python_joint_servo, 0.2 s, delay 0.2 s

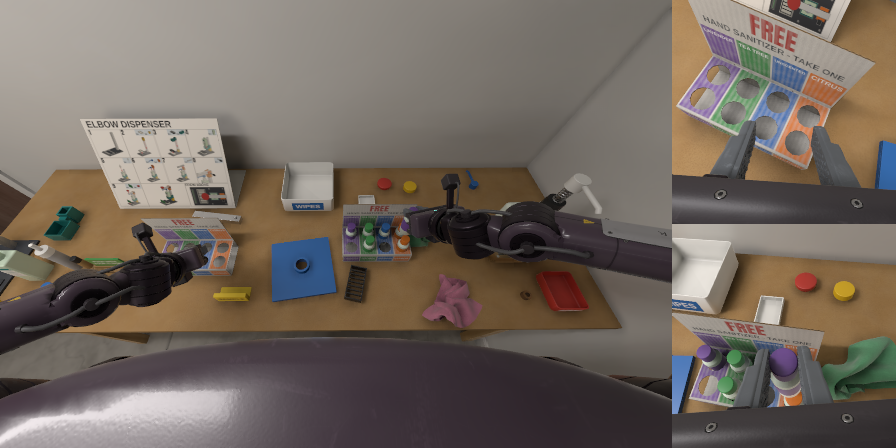R joints 95 74 -123 133 -19 -42 -76, 478 -195 221, 71 18 -68, 24 -97 0, 23. L joints 88 100 -131 134 -10 -49 -73, 393 371 156, 62 21 -76, 36 -93 4, 50. Torso joints 824. Base. Head 0 57. Camera 123 1 721, 54 0 -84, 0 -100 0
right.servo_j([1.651, 1.300, -2.151, 2.321, -0.324, -0.730, -1.319])
right.gripper.move(0.023)
left.servo_j([1.537, 1.738, -2.288, 2.331, -0.173, -0.851, -1.272])
left.gripper.move(0.050)
torso.move(0.824)
base.move(0.000, 0.000, 0.000)
head.move(0.001, 1.001)

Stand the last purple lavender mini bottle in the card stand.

right.servo_j([1.590, 0.951, -2.054, 2.293, -0.447, -0.853, -1.100])
right.gripper.move(0.019)
left.servo_j([1.386, 1.922, -2.073, 2.230, -0.288, -0.673, -1.203])
